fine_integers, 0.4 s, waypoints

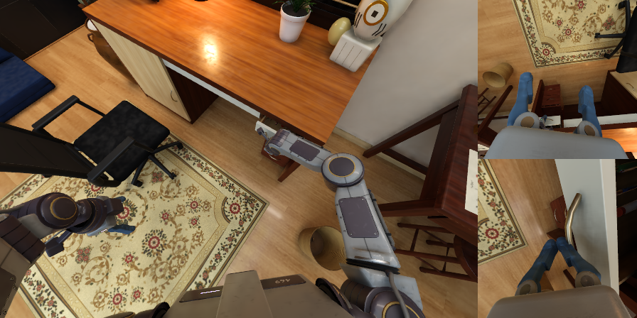R 541 -206 264, 44 -15 -89, 64 -64 42, 0. L 269 297 524, 4 -5 -100, 92 39 2, 72. Base. Camera 215 -7 975, 36 -4 -93, -12 -99 0
54090,-20607,26394,25349,11260,4954,0,26858,29689,52376,16980,25705,-225,7200,0,0,0

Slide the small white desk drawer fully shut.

58710,-24980,26441,24630,10887,5065,0,26940,29624,52374,16978,25700,-243,7200,-7,9,1
